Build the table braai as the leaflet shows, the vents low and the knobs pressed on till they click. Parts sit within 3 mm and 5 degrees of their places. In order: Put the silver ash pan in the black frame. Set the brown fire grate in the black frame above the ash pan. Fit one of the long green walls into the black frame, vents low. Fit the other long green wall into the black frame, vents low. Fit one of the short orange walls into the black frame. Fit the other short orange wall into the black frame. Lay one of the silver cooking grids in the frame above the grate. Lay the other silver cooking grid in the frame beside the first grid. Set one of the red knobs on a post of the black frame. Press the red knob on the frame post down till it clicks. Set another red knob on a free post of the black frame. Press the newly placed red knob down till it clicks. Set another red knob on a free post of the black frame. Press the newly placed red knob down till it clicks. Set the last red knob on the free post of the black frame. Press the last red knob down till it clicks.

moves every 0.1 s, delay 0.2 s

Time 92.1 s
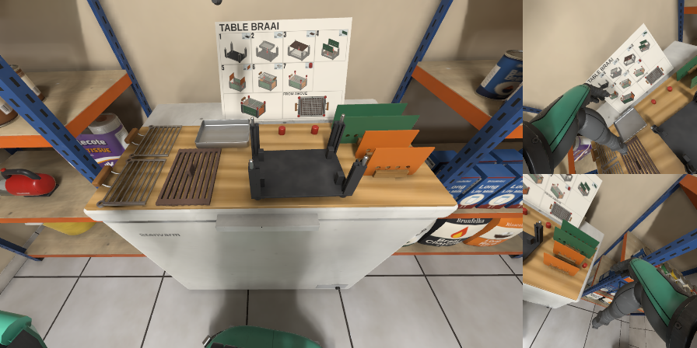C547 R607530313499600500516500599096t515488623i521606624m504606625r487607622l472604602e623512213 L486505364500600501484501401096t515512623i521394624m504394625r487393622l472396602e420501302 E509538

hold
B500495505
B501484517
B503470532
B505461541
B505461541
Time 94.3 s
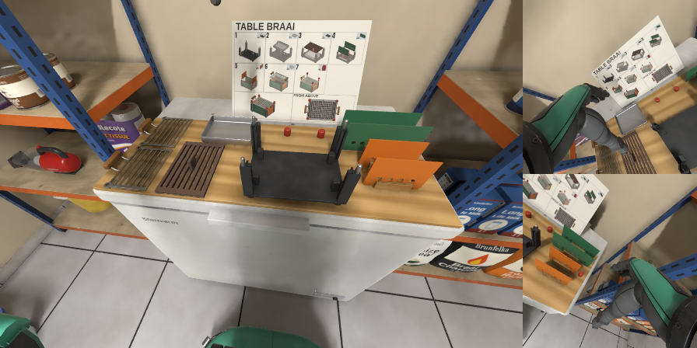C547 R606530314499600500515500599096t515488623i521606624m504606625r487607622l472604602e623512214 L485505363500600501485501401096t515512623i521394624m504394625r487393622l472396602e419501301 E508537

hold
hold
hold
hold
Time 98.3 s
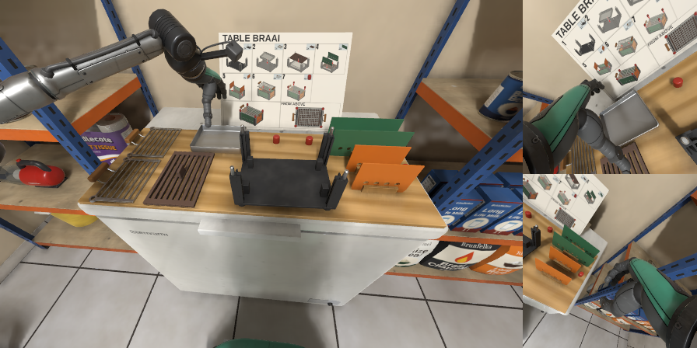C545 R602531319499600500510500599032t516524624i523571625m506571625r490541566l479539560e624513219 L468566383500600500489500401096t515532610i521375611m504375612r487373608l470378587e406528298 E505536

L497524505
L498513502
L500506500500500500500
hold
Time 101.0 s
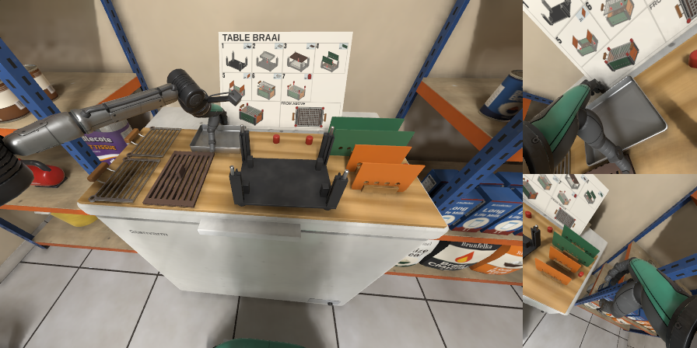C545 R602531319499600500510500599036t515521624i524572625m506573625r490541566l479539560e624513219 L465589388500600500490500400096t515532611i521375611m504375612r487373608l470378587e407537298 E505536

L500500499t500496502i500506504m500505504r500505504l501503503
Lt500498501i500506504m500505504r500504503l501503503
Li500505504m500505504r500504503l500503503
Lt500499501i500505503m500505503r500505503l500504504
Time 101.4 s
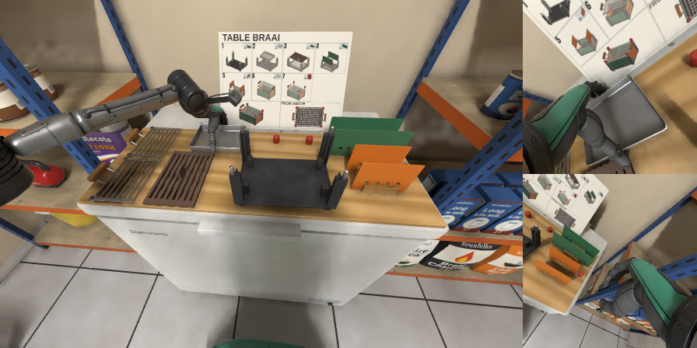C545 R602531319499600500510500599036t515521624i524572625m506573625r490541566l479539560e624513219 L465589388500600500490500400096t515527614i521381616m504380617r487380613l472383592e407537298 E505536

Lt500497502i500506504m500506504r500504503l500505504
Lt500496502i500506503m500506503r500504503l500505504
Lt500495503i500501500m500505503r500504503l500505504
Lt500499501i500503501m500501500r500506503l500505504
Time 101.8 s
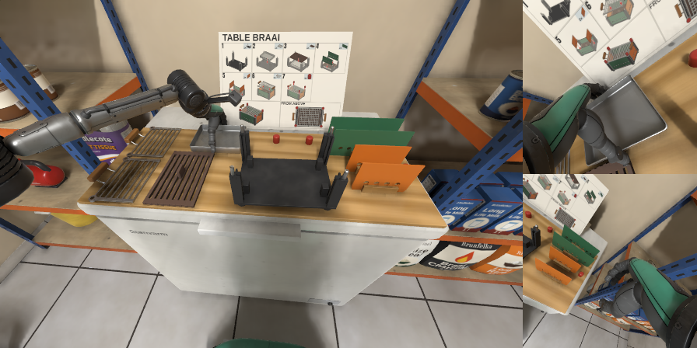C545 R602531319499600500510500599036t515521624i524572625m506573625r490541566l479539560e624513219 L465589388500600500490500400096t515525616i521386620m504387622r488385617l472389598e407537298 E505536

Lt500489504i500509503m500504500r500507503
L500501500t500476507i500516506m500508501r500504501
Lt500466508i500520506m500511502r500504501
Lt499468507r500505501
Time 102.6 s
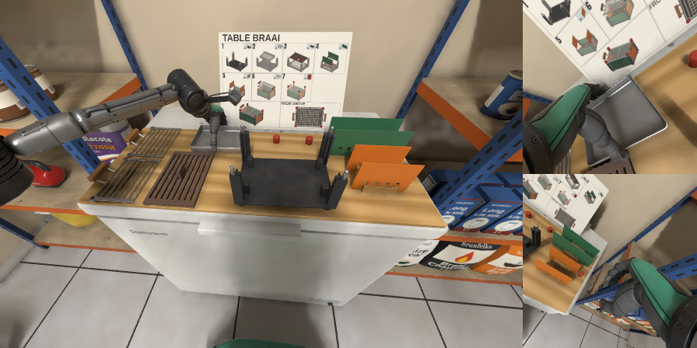C545 R602531319499600500510500599036t515521624i524572625m506573625r490541566l479539560e624513219 L465589388500600500490500400096t516520619i521387620m504388623r487388619l472396602e407537298 E505536

L500498501
L500490501t498471506
L500478501
L500464500
L500453499t496472505i499522506m501513502r501505502
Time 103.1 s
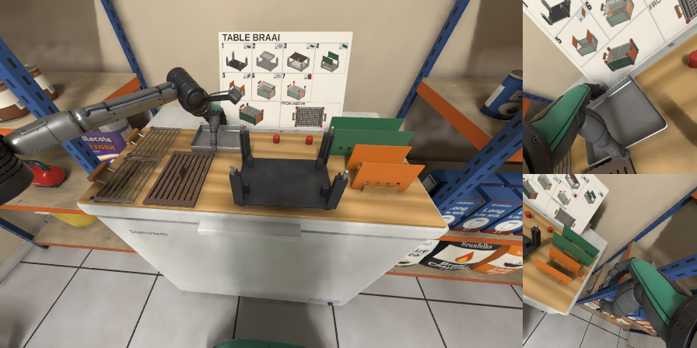C545 R602531319499600500510501599036t515521624i524572625m506573625r490541566l479539560e624513219 L465587388500600499490499400096t517520619i521387620m504388623r487388619l472396602e407537298 E505536

L500446499e502478502
L500444500e505476503
L504449497r501507502e506478503
L509456491
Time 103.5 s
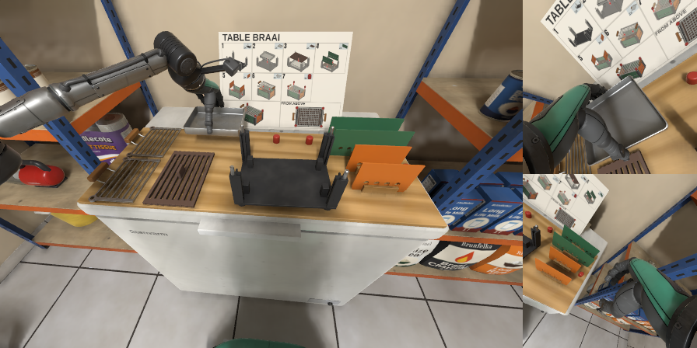C545 R602531319499600500510500599036t515521624i524572625m506573625r490541566l479539560e624513219 L465569388500600500490500400096t516520619i521387620m504388623r488388619l472396602e407530299 E505536

L517468482
L527480474499499500500
L534492467t496474505i500523506
L537497463
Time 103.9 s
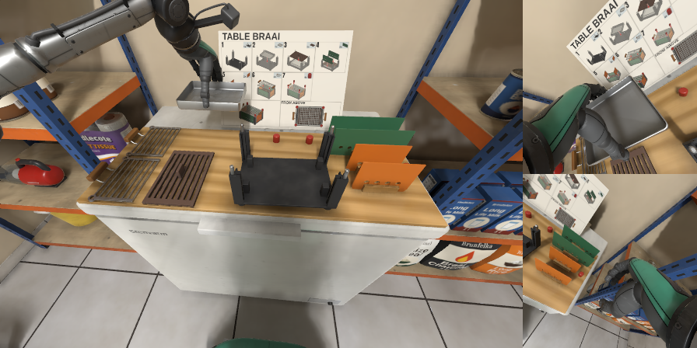C546 R602531319499600500510501599036t515521624i524572625m506573625r490541566l479539560e624512219 L469551384500600500490500400096t516520619i521387620m504388623r488388619l472396602e409522299 E505536

L538498461e506494502
L539498461e510493504
L539499461e514495506
L539501461e517495507
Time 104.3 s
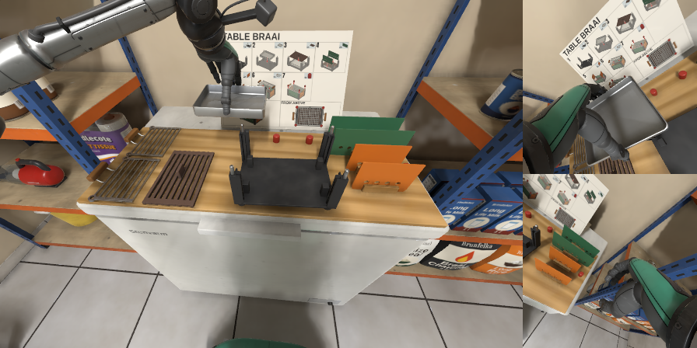C546 R602531319499600499510501599036t515521624i524572625m506573625r490541566l479539560e624513219 L484549369500600499491499400096t515520619i522387620m504388623r488388619l472396602e411521300 E505536

L539499462
L538500462
L533506467
L526517474t497475505i499523506r500508502
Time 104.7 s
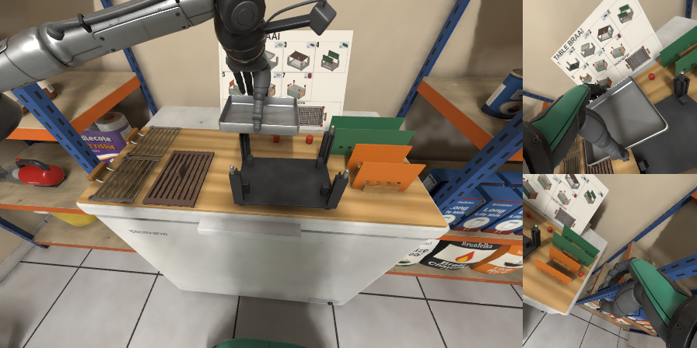C546 R602531319499600499510501599036t515521624i524572625m506573625r490541566l479539560e624512219 L501549352500600499491499400096t515520619i522387620m504388623r488388619l472396602e418518302 E505536

L516530483
L507539492499500500500e504515503
L502541497e498514501
L500534499
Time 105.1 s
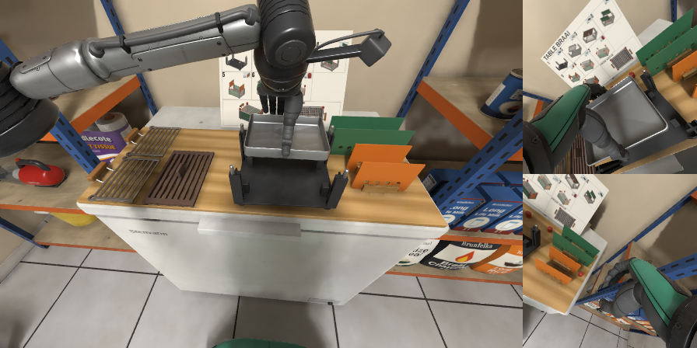C546 R602531319499600500510500599036t515521624i524572625m506573625r490541566l479539560e624512219 L512556340500600499491499400096t515520619i521387621m504388623r488388619l472396602e425520305 E505536

L500523499t497476505r500507502
L500512499
L500504500
hold
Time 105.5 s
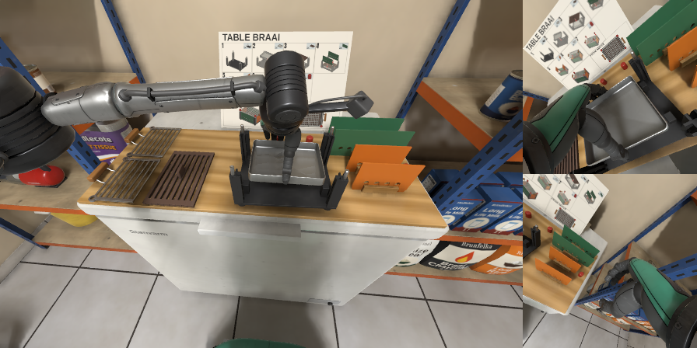C545 R602531319499600500510500599036t515521624i524572625m506573625r490541566l479539560e624513219 L513572340500600498491498400096t515520619i521388621m504388623r488388619l472396602e425526306 E505536

hold
hold
Lt497477505m501513502
hold
L500498500
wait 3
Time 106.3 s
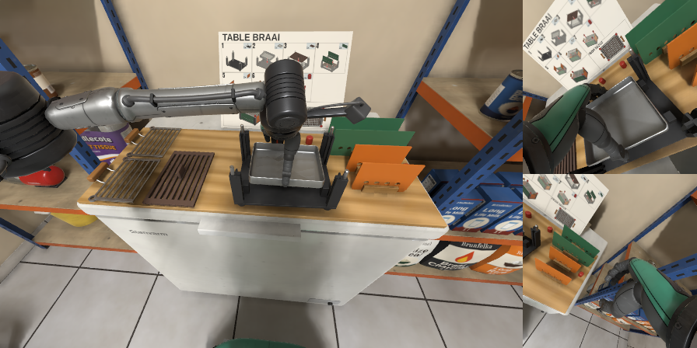C545 R602531319499600500510500599036t515521624i524572625m506573625r490541566l479539560e624513219 L513573340500600498491498400096t515521619i521388621m504389623r488389619l472396602e425527306 E505536

L500499500500499499500
Lt497478505
L499501500501500499500
L499503500501500498500
L499506500
L500509500500500498500
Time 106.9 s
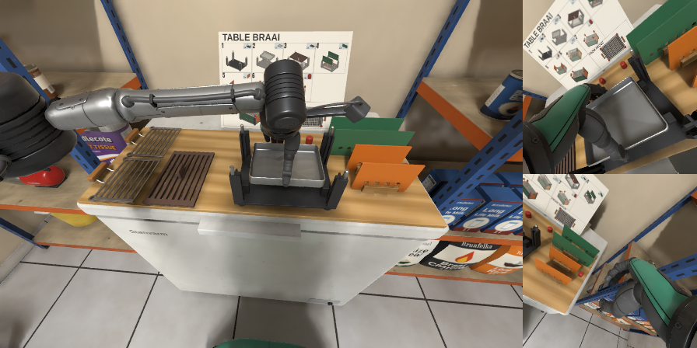C545 R602531319499600500510500599036t515521624i524572625m506573625r490541566l479539560e624513219 L513573340501600499492499400096t515521619i521388621m504389623r488389619l472396602e424527306 E505536

L500514500
L500516499
L500515499
L500512499
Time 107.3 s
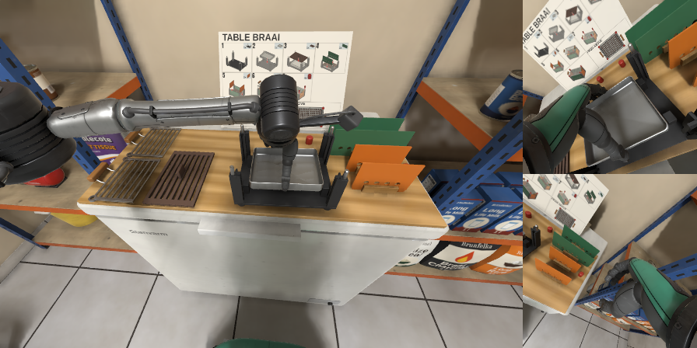C545 R602531319499600500510500599036t515521624i524572625m506573625r490541566l479539560e624513219 L513578340504600499492499400096t515521619i521388621m504389623r488389619l472396602e423530305 E505536

L500508500i499523506m500513502r501508503
L500504500
hold
hold
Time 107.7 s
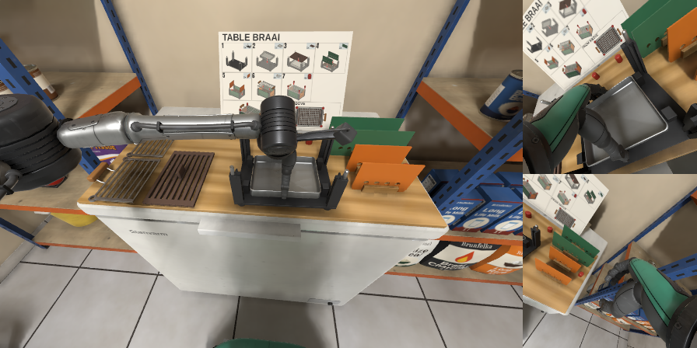C545 R602531319499600500510500599036t515521624i524572625m506573625r490541566l479539560e624513219 L513584340504600499492499400096t515521619i521388621m504389623r488389619l472396602e423533305 E505536

Lr500509503
hold
L500500500t497489503i499511503m500506501r500504501
L500499500500500500500t500499500i501500500m501500500r501500500
Lt500501499i500499499m500499499r500499499l500499499
L499498500t500502499i500499499m500499499r500499499l500498499
L499495499t500502499i500499499m500498499r500498499l500497498
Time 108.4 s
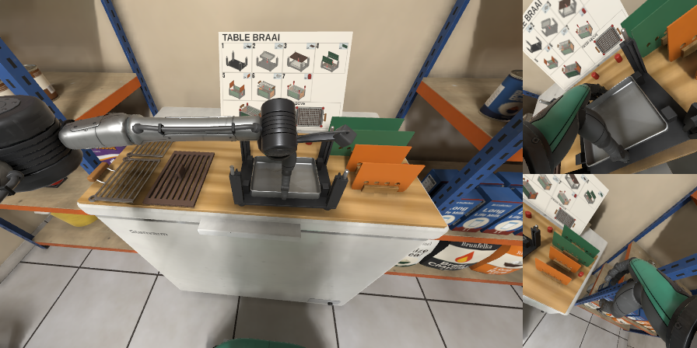C545 R602531319499600500510500599036t515521624i524572625m506573625r490541566l479539560e624513219 L513584340503600499492499400096t515522618i521387620m504388623r488388619l472396602e423533305 E505536

L500492499t500502498i500498498m500497498r500497498l500497498e500493500
L500485500t500505496i500492495m500492494r500491494l500491493e500489500
L500474500t498507494i500490493m500490492r500491493l499486488
L500462500t499505496r500491493
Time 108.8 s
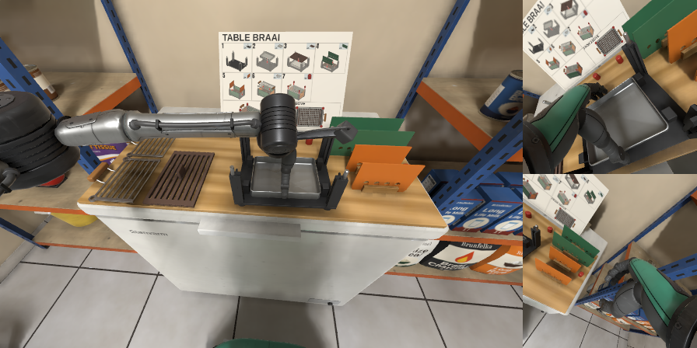C545 R602531319499600500510500599036t515521624i524572625m506573625r490541566l479539560e624513219 L513582340504600499492500400096t516525617i521385618m504385621r488385617l473394601e423532305 E505536

L500453500t500502498i500497497l499493493
L500451500
L500453500e505477499
L500462500
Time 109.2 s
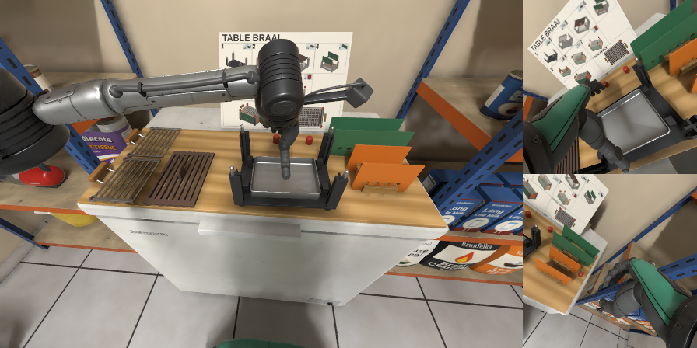C545 R602531319499600500510500599036t515521624i524572625m506573625r490541566l479539560e624513219 L513565340504600499492500400096t515531612i521376612m504376614r488375610l472382592e423526305 E505536

L500473500
L500485500
L500494500
hold
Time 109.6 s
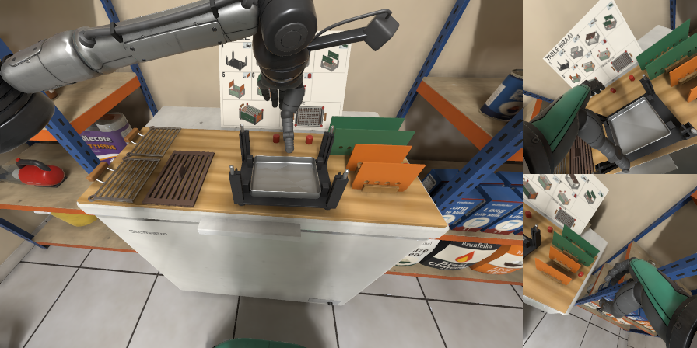C545 R602531319499600500510500599036t515521624i524572625m506573625r490541566l479539560e624513219 L513550340504600499492500400096t515531612i521376612m504376614r488375609l471381591e425518305 E505536

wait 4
L499501500
hold
L500500500
hold
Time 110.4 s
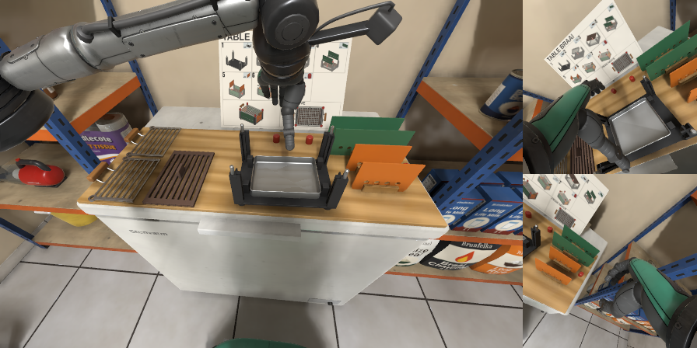C545 R602531319499600500510500599036t515521624i524572625m506573625r490541566l479539560e624513219 L513550340504600499492499400096t515531612i521376612m504376614r488375609l471381590e425517305 E505536

hold
Lt500498502i500502503m500501501r500502501
Lt500493506i501508507m501505504r499520506l500506505
Lt501488508i502514510m502511508r500564497l503537516
Lt503485508i502515509m502515510r502577472l506570500
Lt501488506i501511506m501513508r503558455l507570467
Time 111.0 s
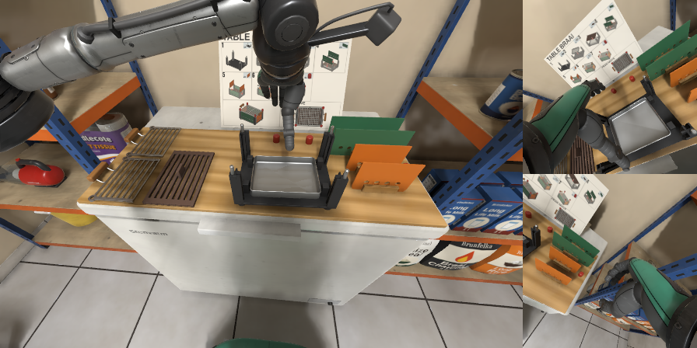C545 R602531319499600500510500599036t515521624i524572625m506573625r490541566l479539560e624513219 L513550340504600499492499400096t515528614i522379615m504377615r488380612l472382592e425517305 E505536

Ll505540454
Lr501505481l501510470
Lt499499500l500500492
L499500500t499497501i500503501m500503500r500500495l500500496
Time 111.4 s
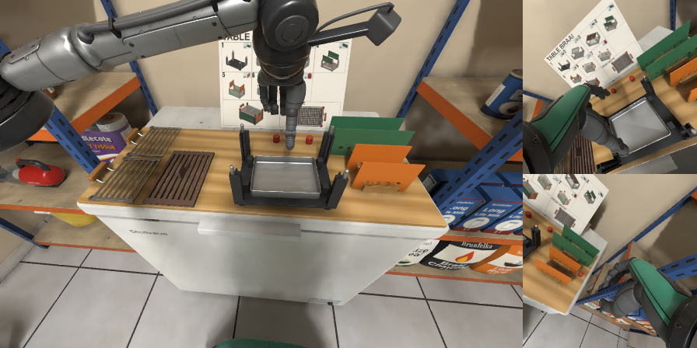C545 R602531319499600500510500599036t515521624i524572625m506573625r490541566l479539560e624513219 L513550340504600499492499400096t516513623i523393624m506393625r490459574l479461571e425517305 E505536

L496501500500502500500t499492502i500508501m500508500
L492502500500505500500t500487502i500511501m500511500
L486505501501510500500t500488501i500512500m500511500
L480507502501514500500t500490500i500511500m500512500
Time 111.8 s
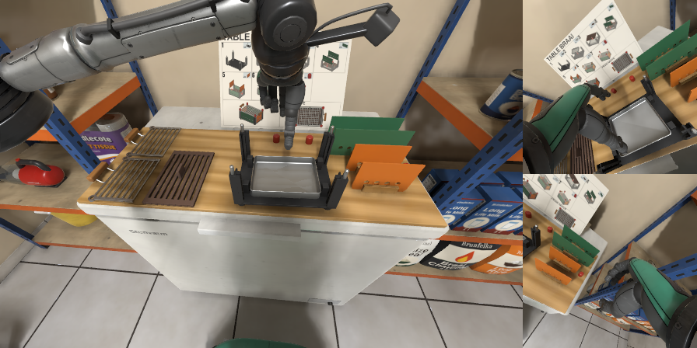C545 R602531319499600500510500599036t515521624i524572625m506573625r490541566l479539560e624513219 L512550340504600499491499400096t515509624i523398625m506397626r490460566l478461560e424518304 E505536

L475508503500517499500t500492499i500511500m500512500
L472509503500518499500t500492499i500511500m500512500
L471510503501519499500t500490500i500511500m500512500e463510480
L472510503501519500500t500489500i500504500m500505500
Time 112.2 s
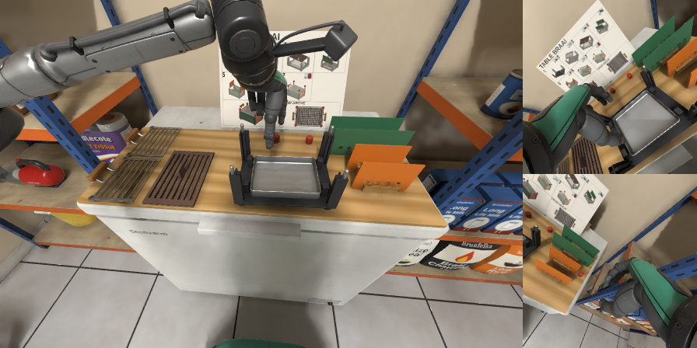C545 R602531319499600500510500599036t515521624i524572625m506573625r490541566l479539560e624513219 L504553341504600499472500404067t515495625i523413626m506412626r490460566l478461559e413522301 E505536

L472509503501519500500t500496500i500505500m500505500
L472509503500519499500t500497500
L472510503500519499500t500501500i500501500m500501500
L472510503501519500500t500491499i500505499m500505499r500500499l501499499
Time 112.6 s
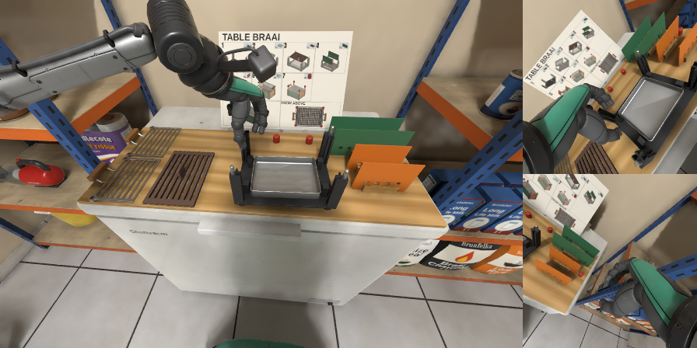C545 R602531319499600500510500599036t515521624i524572625m506573625r490541566l479539560e624513219 L492557343504600500447502415046t515484625i523422626m506422626r490460566l478461559e398527293 E505536

L472509503501519500500t500498500i500501500m500501500r500500501l501500500
L472509503501519500500t500492499i500504499m500504499r500499500
L472510503501519499500t500502500i500498500m500499500r500500501
L472510504501519499500
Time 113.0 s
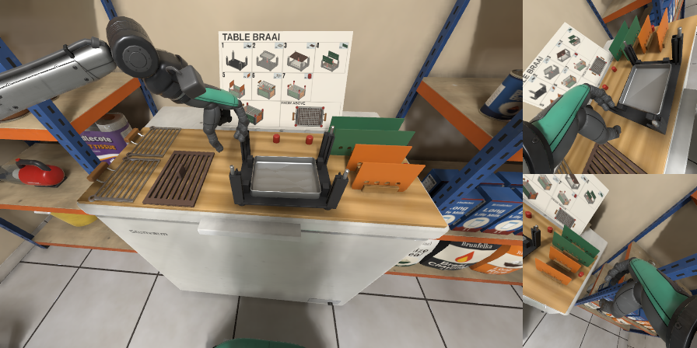C545 R602531319499600500510500599036t515521624i524572625m506573625r490541566l479539560e624513219 L480561344504600500425503434038t515479624i523427625m506427625r490460565l479461559e389531284 E505536

L472510504500520500500
L472509503500520500500
L472510503501519500500
L471510503501519500500
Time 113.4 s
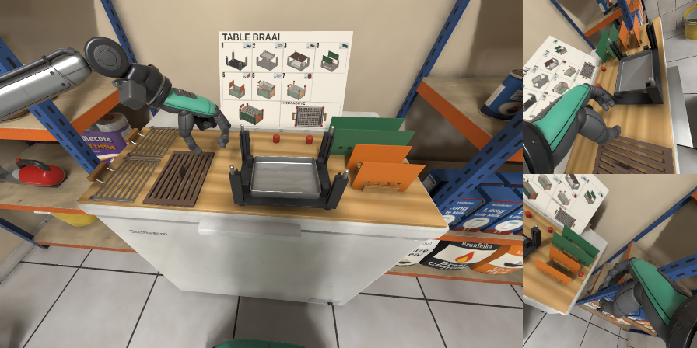C545 R602531319499600500510500599036t515521624i524572625m506573625r490541566l479539560e624513219 L468566346505600500410504457040t515481624i523426625m506426625r490460566l479461559e385534279 E505536

L472509503501519500500e500501500
L473510503501519500500
L474510503501518500500
L477511503501517500500
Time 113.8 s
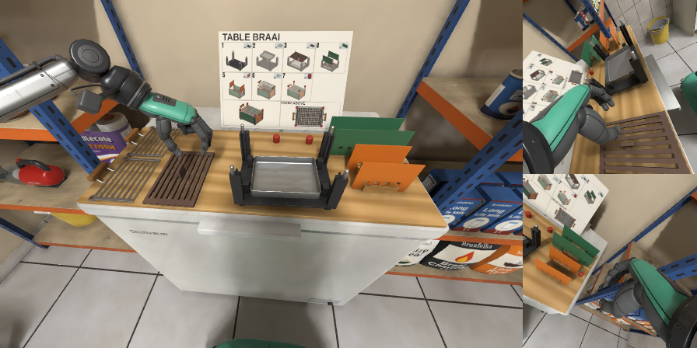C545 R602531319499600500510500599036t515521624i524572625m506573625r490541566l479539560e624513219 L456570347505600500401505484040t515481624i523425625m506426625r490460566l479461559e384536278 E505536

L482511503500512500500
L488511501500508500500
L495509500
L499505500
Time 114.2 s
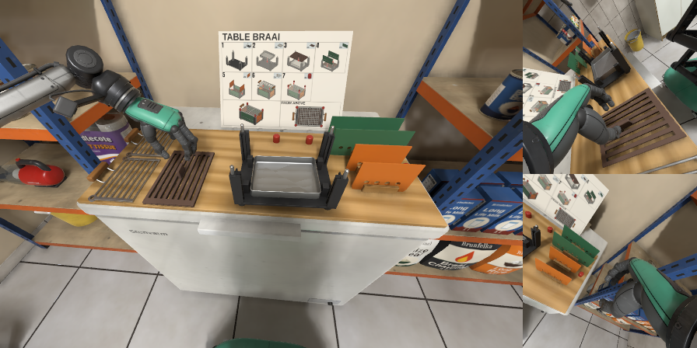C545 R602531319499600500510500599036t515521624i524572625m506573625r490541566l479539560e624513219 L446575349505600500400505507041t515481624i523425625m506426625r490460566l479461559e385537279 E505536

L500502500
hold
hold
L501503500t500497500i500502500m500502500
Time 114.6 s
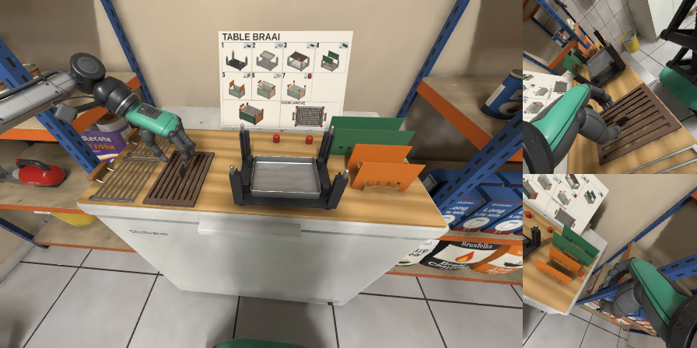C545 R602531319499600500510500599036t515521624i524572625m506573625r490541566l479539560e624513219 L445577349505600500401505511041t515481624i523425625m506426625r490460566l479461559e386538280 E505536

L501506500t500495500i500504500m500504500
L502511500m500505500
L502516500500499500500t500496500i500504500m500504500
L501518500t500497500i500504500m500504500
L500516500t500497500i500504500m500504500
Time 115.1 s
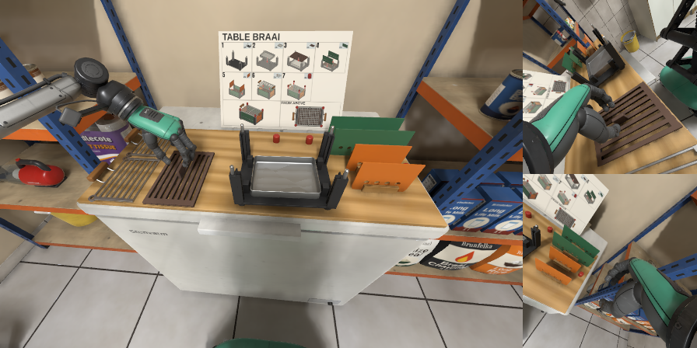C545 R602531319499600500510500599036t515521624i524572625m506573625r490541566l479539560e624513219 L445580349505600500401505511033t515477624i523429625m506429625r490460566l479461559e386539280 E505536

L500511500t500497500i500504500m500504500
L500506500t500497500i500504500m500504500
Lt500496500i500504500m500504500
Li500504500m500504500
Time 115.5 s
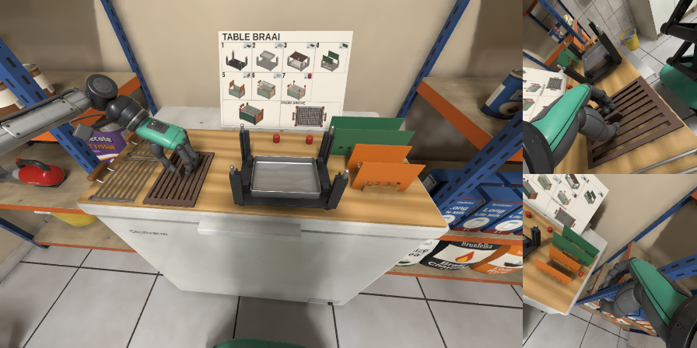C545 R602531319499600500510500599036t515521624i524572625m506573625r490541566l479539560e624513219 L445587349505600499401505510025t515474624i523433625m506434625r490460566l479461559e386541279 E505536

Lt500496500i500504500m501504500
Lt500496500i500504500m501505500
Li500504500m500505500
Lt499496500i500504500m500505500
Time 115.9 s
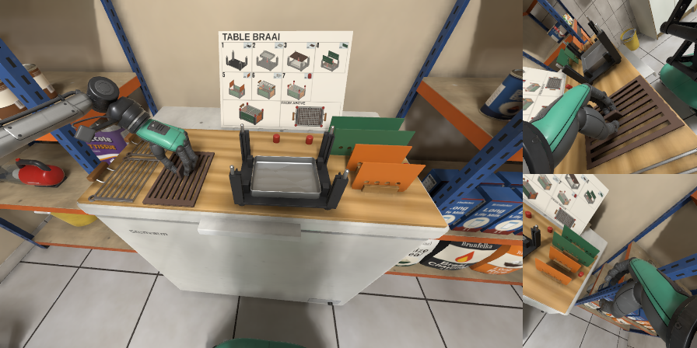C545 R602531319499600500510500599036t515521624i524572625m506573625r490541566l479539560e624513219 L445587349505600499401505510016t516470624i523438625m506439625r490460566l479461559e386541279 E505536

Lt499496500i500505500m500505500
Lt500496500i500505500m500503500
Lt500498500i500505500m500500499
Lt501490497i499505498m499506497r500500499
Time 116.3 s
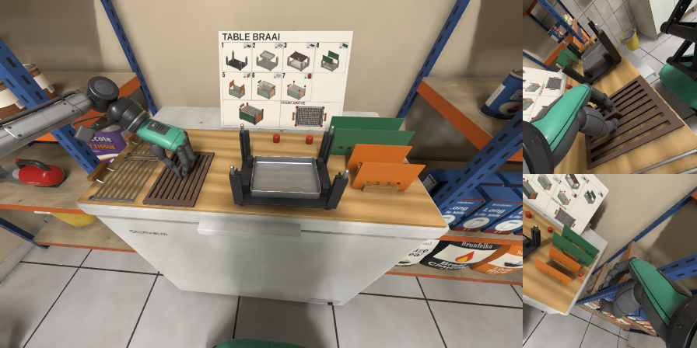C545 R602531319499600500510500599036t515521624i524572625m506573625r490541566l479539560e624513219 L445587349505600500401505510006t515465624i523443625m507444626r490460566l479461559e386541279 E505536

Lt504466483i496516492m498518490r500500497l500499498
Lt509450465i494526485m497527483l500500497
Lt510447458i494529482m497529480r500500497
Li495530481m497529479r500500497l501500497
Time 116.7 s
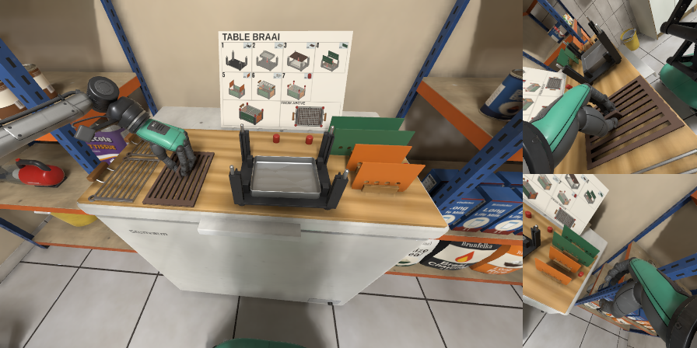C545 R602531319499600500510500599036t515521624i524572625m506573625r490541566l479539560e624513219 L445587349505600499401505510002t515463624i523446625m506446625r490460565l479461559e386541279 E505536

Li494530482r500500497
L500496499i493529482r500500497l501499498
L501492499500499501500r500500497l500500498
L503483500500496500500
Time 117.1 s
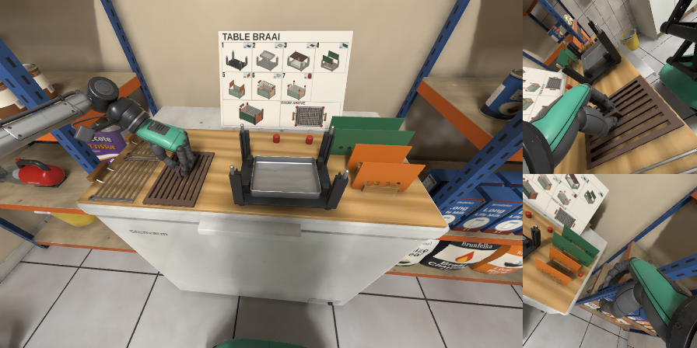C545 R602531319499600500510500599036t515521624i524572625m506573625r490541566l479539560e624513219 L445587349505600500401505510000t515462623i523446625m506446625r490460561l479461555e386541279 E505536

L506473499500492500500r500499497l500500498e496488497
L509462498500487500500
L511458497500483500500
L512458498500481500500r499499499l500499499
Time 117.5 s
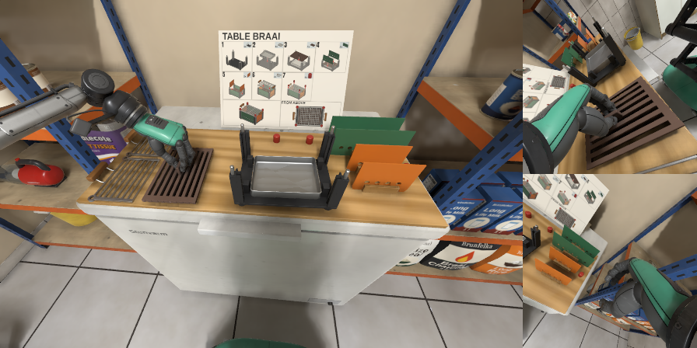C546 R602531319500600499510501599036t515521624i524572625m506573625r490541566l479539560e624512219 L447582349505600499400505504000t515462623i524446625m506446625r490460558l479461553e385539278 E505536

L513461498500481500500
L513460498500480500500
L513460498500480501500r500498499l500499499
L516462497500480500500
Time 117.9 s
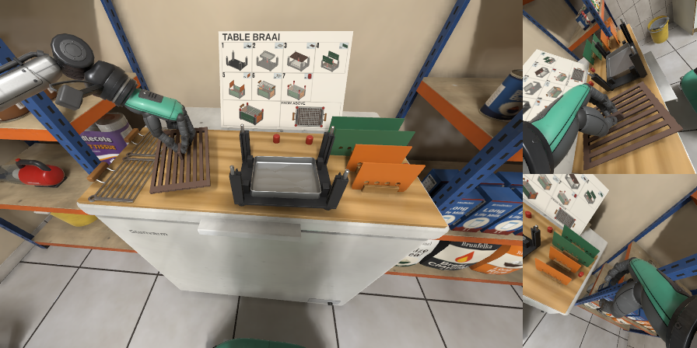C545 R602531319500600500510501599036t515521624i524572625m506573625r490541566l479539560e624513219 L451566348505600500403505478000t515462623i524446625m506446625r490459557l478460552e382534275 E505536

L522469496500480500500
L529479496500480500500e504490506
L534488495500480500500e508490511
L538494494500480500500e511493515
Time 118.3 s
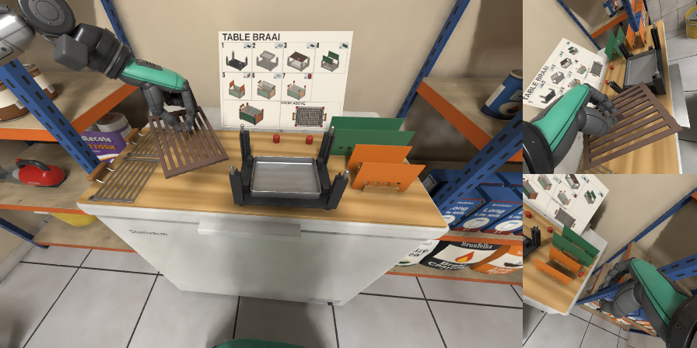C545 R602531319500600500510501599036t515521624i524572625m506573625r490541566l479539560e624513219 L458552347505600502414505450000t515462623i524446625m506446625r490457556l478459551e383530276 E505536

L539497494499480500500e515495520
L540496495500480500500e518492522
L540497495500480500500e522492524
L540496494500480499500e528491526
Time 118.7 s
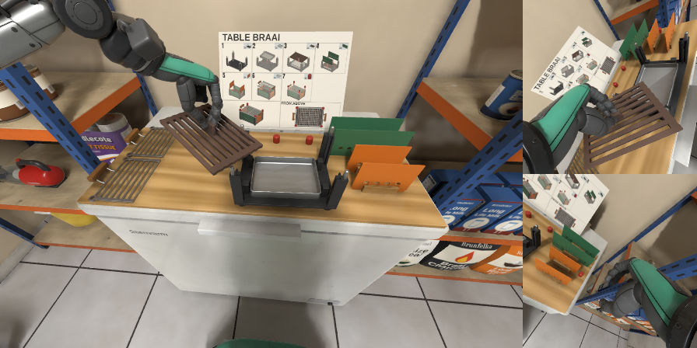C546 R602531319500600500510501599036t515521624i524572625m506573625r490541566l479539560e624513219 L474549345504600502432505427000t515462623i524446625m506446625r490457556l478459551e387527282 E505536

L540497493500480500500e533489527
L540497494500480500500e538487527
L540496495500480500500e541486525
L538498495500480500500t510449460i492530481e543487522
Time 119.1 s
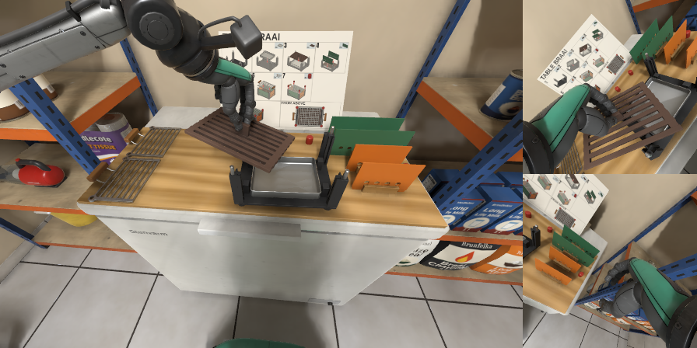C545 R602531319500600499510501599036t515521624i524572625m506573625r490541566l479539560e624513219 L491550343503600503455504411000t515462623i524446625m506446625r490457556l478459551e399523293 E505536

L535498495501482500500
L527501495501486500500
L518503496500491499500
L509503498500495499500
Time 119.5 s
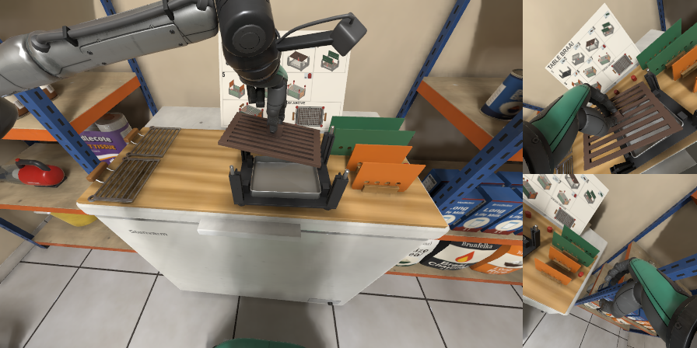C546 R602531319500600499510501599036t515521624i524572625m506573625r490541566l479539560e624512219 L507550341502600504482505402000t515462623i524446625m506446625r490457556l478459551e418518302 E505536

L502502499
hold
hold
L500497499
